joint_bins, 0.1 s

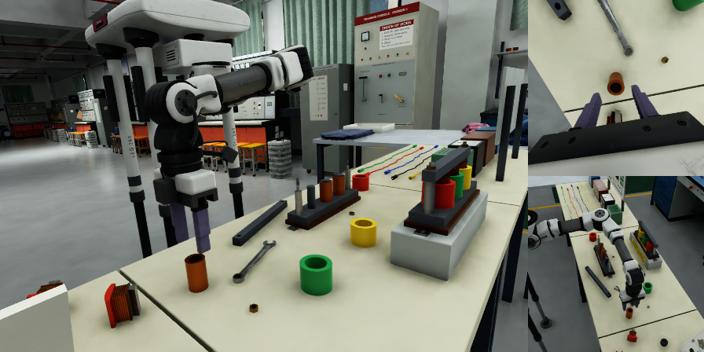R joints -2 99 101 90 81 79 3, 655 -374 92, 0 0 -100, 100 2 0, 54. Torso joints 628. Base. Camera 1083 -609 312, -70 67 -25, 71 70 -7

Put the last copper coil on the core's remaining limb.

128 126 130 128 130 126 128 126 128 128 128 128
